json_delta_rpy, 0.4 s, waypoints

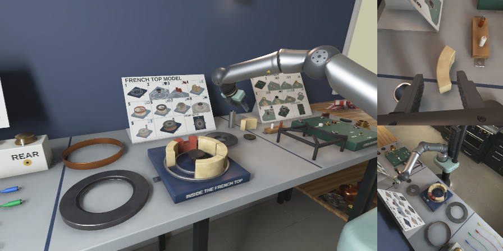R 721 24 980, 12 -70 -71, -98 -18 1, 45. Base. Camera -44 668 1236, 85 -39 -34, -42 -91 1

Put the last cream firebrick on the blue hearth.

{"arm": {"position": {"x": 1.7, "y": -32.7, "z": -59.8}, "rotation": {"roll": 0.0, "pitch": -0.5, "yaw": 0.1}}}
